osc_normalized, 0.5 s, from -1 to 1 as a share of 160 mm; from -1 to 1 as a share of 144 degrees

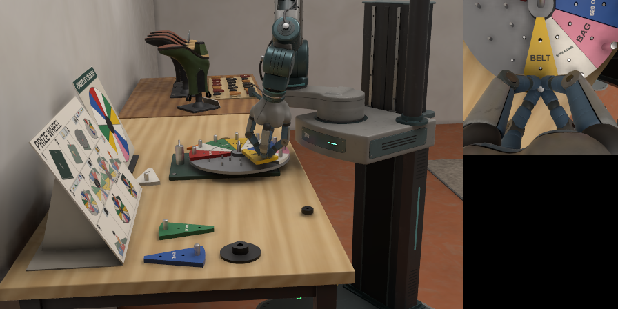R 326 -14 82, -2 -27 -96, -70 69 -18, 7, tips 0 -13 157, 12 0 157, 0 13 157, -13 0 157. Base. Camera 1230 1215 552, -52 -80 -30, -83 55 -3

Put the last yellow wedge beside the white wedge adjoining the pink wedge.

[0.000, -0.001, -0.060, 0.000, 0.000, 0.000, 1.00, 0.000, 0.000, 0.000, 0.000, 0.000, 0.000, 0.000, 0.000, 0.000, 0.000, 0.000, 0.000, 0.000, 0.000, 0.000]
